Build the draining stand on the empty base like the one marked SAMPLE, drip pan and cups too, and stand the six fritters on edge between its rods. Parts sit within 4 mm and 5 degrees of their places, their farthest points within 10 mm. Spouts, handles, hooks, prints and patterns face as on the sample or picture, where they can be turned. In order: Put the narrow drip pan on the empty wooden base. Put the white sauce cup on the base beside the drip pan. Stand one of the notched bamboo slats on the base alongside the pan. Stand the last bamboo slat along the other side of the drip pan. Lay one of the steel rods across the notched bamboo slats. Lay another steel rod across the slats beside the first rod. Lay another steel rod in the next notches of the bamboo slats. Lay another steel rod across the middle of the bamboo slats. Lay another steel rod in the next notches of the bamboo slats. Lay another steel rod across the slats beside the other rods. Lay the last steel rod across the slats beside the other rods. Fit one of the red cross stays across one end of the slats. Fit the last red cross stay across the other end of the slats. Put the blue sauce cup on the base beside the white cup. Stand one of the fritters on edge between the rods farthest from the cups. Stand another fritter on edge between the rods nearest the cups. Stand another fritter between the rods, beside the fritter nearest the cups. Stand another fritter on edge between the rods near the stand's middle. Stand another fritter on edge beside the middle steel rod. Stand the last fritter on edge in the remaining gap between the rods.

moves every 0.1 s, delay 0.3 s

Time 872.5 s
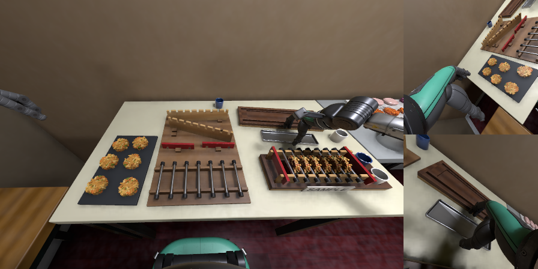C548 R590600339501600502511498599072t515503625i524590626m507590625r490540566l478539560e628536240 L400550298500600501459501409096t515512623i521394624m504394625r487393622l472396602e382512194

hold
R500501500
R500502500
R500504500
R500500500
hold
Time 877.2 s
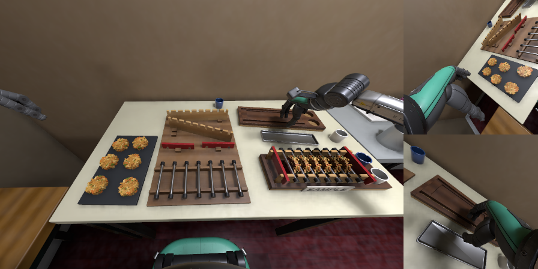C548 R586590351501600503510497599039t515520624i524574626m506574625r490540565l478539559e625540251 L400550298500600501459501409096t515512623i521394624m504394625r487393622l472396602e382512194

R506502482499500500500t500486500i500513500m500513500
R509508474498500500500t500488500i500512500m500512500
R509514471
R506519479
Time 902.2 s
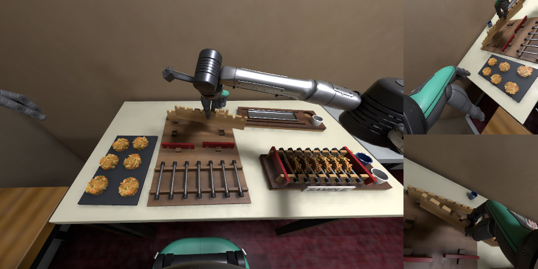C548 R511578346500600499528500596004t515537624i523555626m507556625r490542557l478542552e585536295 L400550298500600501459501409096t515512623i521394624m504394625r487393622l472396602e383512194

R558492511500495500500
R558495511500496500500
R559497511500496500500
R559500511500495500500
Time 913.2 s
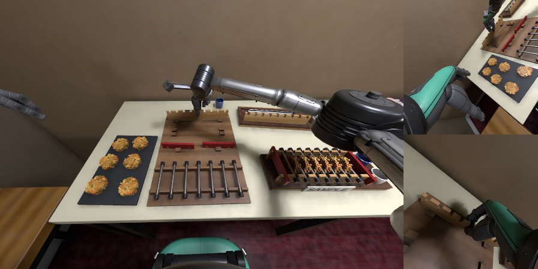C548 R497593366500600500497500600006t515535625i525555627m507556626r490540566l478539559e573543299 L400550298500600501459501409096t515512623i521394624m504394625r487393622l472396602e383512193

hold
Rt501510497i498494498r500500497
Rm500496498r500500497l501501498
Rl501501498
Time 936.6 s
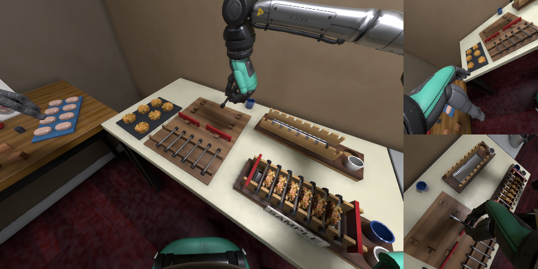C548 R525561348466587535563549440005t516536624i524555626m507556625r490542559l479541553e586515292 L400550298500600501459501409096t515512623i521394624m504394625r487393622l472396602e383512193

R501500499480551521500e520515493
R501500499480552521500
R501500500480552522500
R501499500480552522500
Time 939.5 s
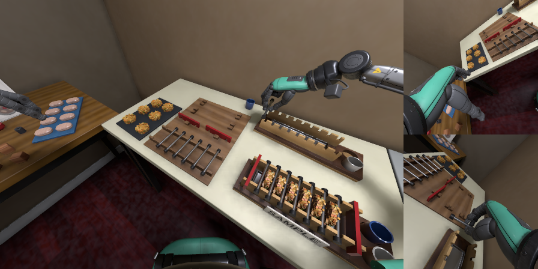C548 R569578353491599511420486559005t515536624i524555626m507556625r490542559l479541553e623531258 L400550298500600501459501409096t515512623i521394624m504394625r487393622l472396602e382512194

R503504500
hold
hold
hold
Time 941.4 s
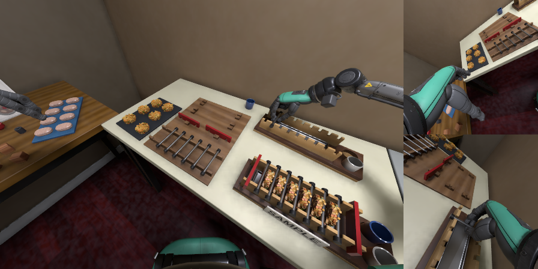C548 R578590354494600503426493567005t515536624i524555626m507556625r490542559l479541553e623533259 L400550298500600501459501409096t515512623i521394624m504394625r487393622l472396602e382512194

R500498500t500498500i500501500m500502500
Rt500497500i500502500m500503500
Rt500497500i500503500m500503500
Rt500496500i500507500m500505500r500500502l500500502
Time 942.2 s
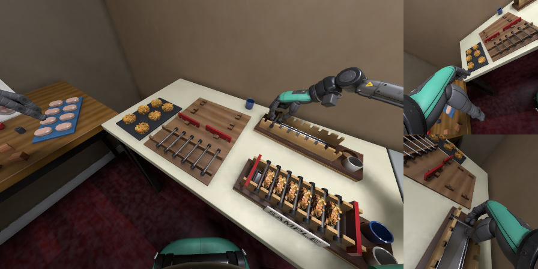C548 R578590354494600503426493567017t515531625i524562626m507562626r490542561l479540555e623533259 L400550298500600501459501409096t515512623i521394624m504394625r487393622l472396602e382512194

R500485499r500500502
R494474498501500501500l501500501
R484467494502499501500r500499501
R473464491503499502500r500499501
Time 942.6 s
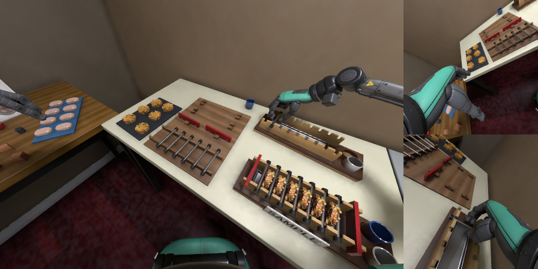C548 R578587354494600503426493567018t515531625i524563625m507563626r490542564l478539558e623532258 L400550298500600501459501409096t515512623i521394624m504394625r487393622l472396602e382512193

R465466488504499503500l500500501
R467474488504499503500r500499501
R474481490503498502500
R484489494502499502500
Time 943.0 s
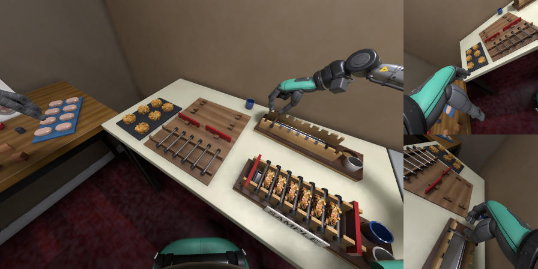C548 R570576352492599506425490566018t515531625i524563625m507563626r490541565l479539559e623530257 L400550298500600501459501409096t515512623i521394624m504394625r487393622l472396602e382512194

R492495498
hold
R500499500
hold
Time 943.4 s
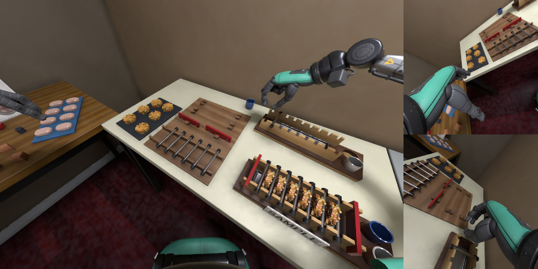C548 R561569349489599510425485564018t515531625i524563625m507563626r490540566l479539560e624529256 L400550298500600501459501409096t515512623i521394624m504394625r487393622l472396602e382512194

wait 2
R500500500
R495498501501498501500e499496503
R486495502503495503500e498496504
R474491504505493506500e496497509
R463488505507491509500e494498513
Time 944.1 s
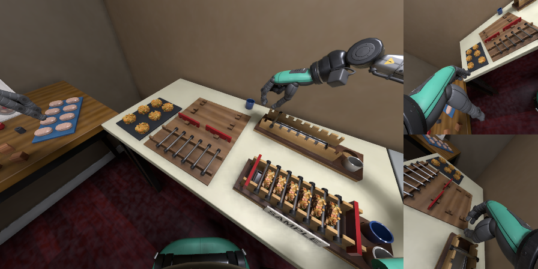C548 R561569349488599510425485564018t515531625i524563625m507563626r490540566l479539560e624529256 L400550298500600501459501409096t515512623i521394624m504394625r487393622l472396602e382512194

R454484506509489512500e493499515
R447479506511488515500e490499519
R442475507512488517500e489500520
R438472508513490519500e487499522
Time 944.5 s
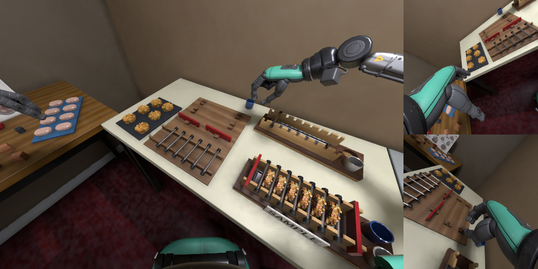C548 R549565350478596516421473554018t515531625i524563625m507563626r490540566l479539560e622528259 L400550298500600501459501409096t515512623i521394624m504394625r487393622l472396602e382512194

R437471509514494520500e483501526
R438471511513497520500e481502527
R440472512511501519500e479503527
R444478514509505517500e477505527
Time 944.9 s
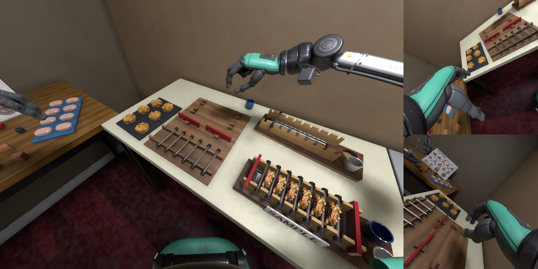C548 R521553355451582528425444534018t515531625i524563625m507563626r490540566l479539560e616527270 L400550298500600501459501409096t515512623i521394624m504394625r487393622l472396602e382512194

R448485515506509514500e474506527
R452497515502512509500
R456508512498513503500e471510525
R459519507494513498500e471511523
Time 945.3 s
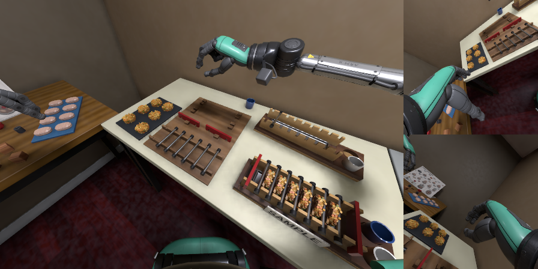C548 R501543360436567538439426528018t515531625i524563625m507563626r490540566l479539560e609527278 L400550298500600501459501409096t515512623i521394624m504394625r487393622l472396602e383512193

R461530501491511493500e470510521
R463538493489508489500e470511519
R467541484488505486500e471510516
R470544476487501483500e473510513
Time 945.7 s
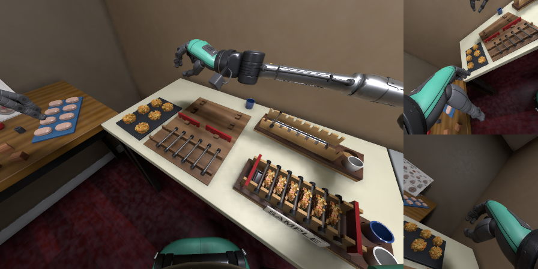C548 R484548364442567546447426541018t515531625i524563625m507563626r490540566l479539560e598530288 L400550298500600501459501409096t515512623i521394624m504394625r487393622l472396602e383512193

R474541470487498483500e474508511
R478538467487495483500e477507509
R482532466488494485500e481506507
R485526469490493487500e483505506
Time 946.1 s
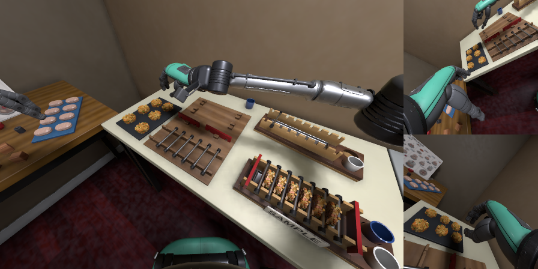C548 R471565357459584535436446555018t515531625i524563625m507563626r490540566l479539560e587534295 L400550298500600501459501409096t515512623i521394624m504394625r487393622l472396602e383512193

R489520473492493490500e486504504
R493513480494494492500e490502503
R497507488
R499503495499499498500
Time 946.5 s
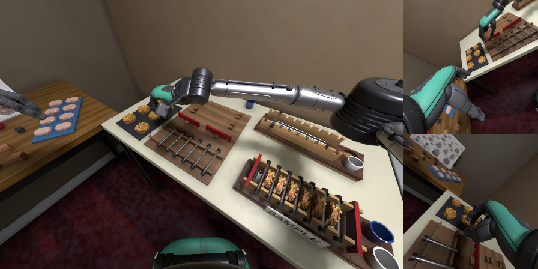C548 R465578344475595519423468556018t515531625i524563625m507563626r490540566l479539560e578537298 L400550298500600501459501409096t515512623i521394624m504394625r487393622l472396602e383512193

hold
hold
hold
R500503501498500497500
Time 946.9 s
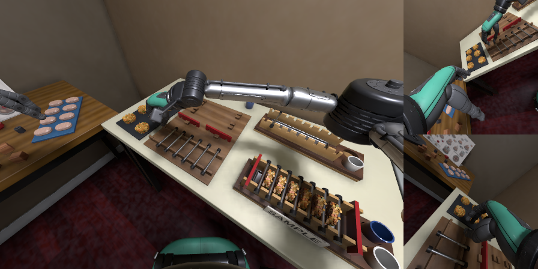C548 R463581339479597514419475553018t515531625i524563625m507563626r490540566l479539560e576538298 L400550298500600501459501409096t515512623i521394624m504394625r487393622l472396602e383512193

R499508502495500494500
R498513503493500490500
R498516503492500487500
R499514503493500488500
R499511501494500491500
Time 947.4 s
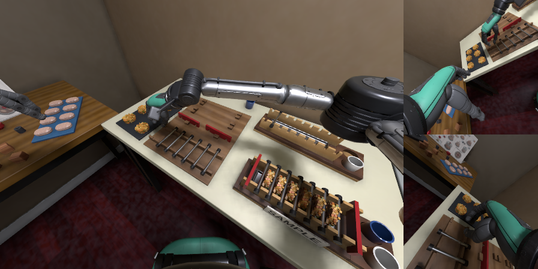C548 R463583339485598510418482554018t515531625i524563625m507563626r490540566l479539560e574537299 L400550298500600501459501409096t515512623i521394624m504394625r487393622l472396602e382512194

hold
hold
R500499500500500500500
R500500500
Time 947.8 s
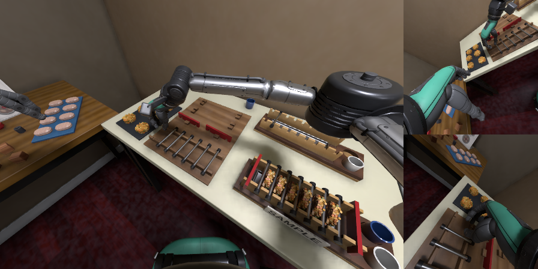C548 R464589340499600500416499555018t515531625i524563625m507563626r490540566l479539560e566536300 L400550298500600501459501409096t515512623i521394624m504394625r487393622l472396602e383512193

R500500500
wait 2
R505504496
R509509493
R512515491
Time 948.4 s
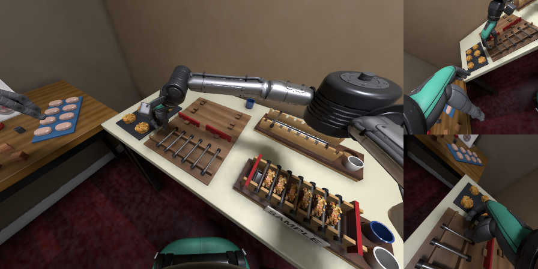C548 R464589340500600500417500555018t515531625i524563625m507563626r490540566l479539560e565536301 L400550298500600501459501409096t515512623i521394624m504394625r487393622l472396602e383512193

R511517492500500499500
R507517495
R502515498
R500510499e500501500
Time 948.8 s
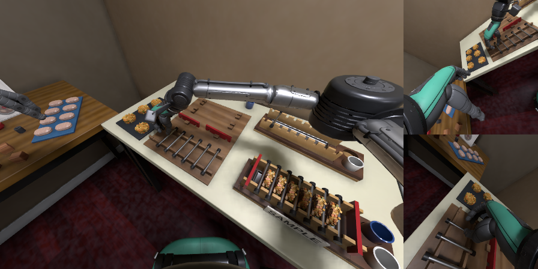C548 R467593337500600500417500555018t515531625i524563625m507563626r490540566l479539560e568537300 L400550298500600501459501409096t515512623i521394624m504394625r487393622l472396602e383512193

hold
hold
hold
Rt500503500i500498500m499496499
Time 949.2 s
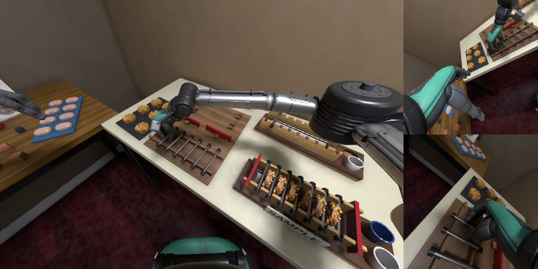C548 R468598336501600500417500555018t515531625i524563625m507563626r490540566l479539560e570539300 L400550298500600501459501409096t515512623i521394624m504394625r487393622l472396602e383512193

Rt500506500i500495500m499494499
hold
Rt500505500i499495500m500495500
Rt500505500i499495500m500496500
Rt500501500i500495500m500501500
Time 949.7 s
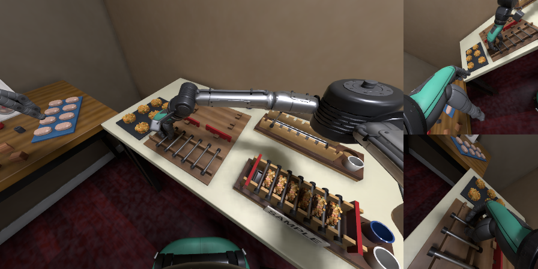C548 R468598336501600500416500555011t515535625i524560625m506559625r490540566l479539560e570539300 L400550298500600501459501409096t515512623i521394624m504394625r487393622l472396602e383512193

Rt500503499i500499499m500499499
Rt500507497i499498498m500497498r500500499l500500499
Rm500496499r500500497l501500497
Ri499497499
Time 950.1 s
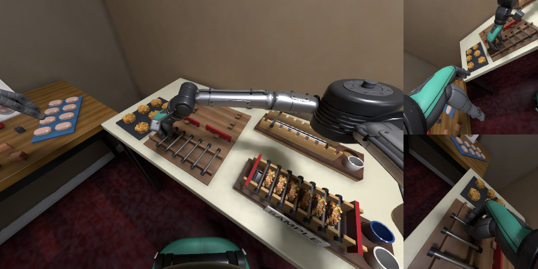C548 R468598336500600500416500555006t515536625i524557626m506558625r490540566l479539560e570539300 L400550298500600501459501409096t515512623i521394624m504394625r487393622l472396602e383512193

Rt501506498r500500497
Rr500500497l500500498
Rl500500498
hold
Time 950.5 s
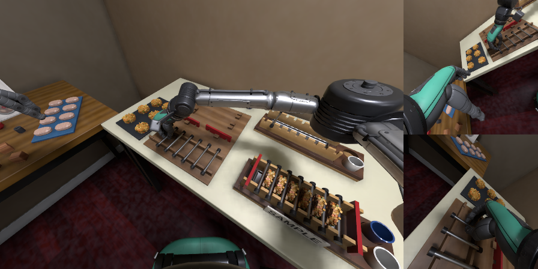C548 R468598336501600500416500555005t515538624i523557625m506557625r490540563l479539557e569539300 L400550298500600501459501409096t515512623i521394624m504394625r487393622l472396602e383512193

R500493500r500501498l500501498
R501483500
R510475501
R526475503500501501500
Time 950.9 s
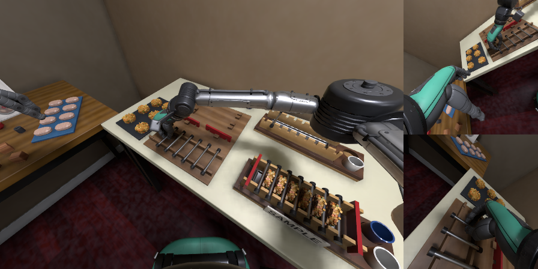C548 R468597336501600500416501555005t515538624i523557625m506557626r490540560l479539555e570538300 L400550298500600501459501409096t515512623i521394624m504394625r487393622l472396602e383512193

R542481505
R553488505500501501500e545494485
R557492506500501501500e548495480
R558493506500502501500e546497477
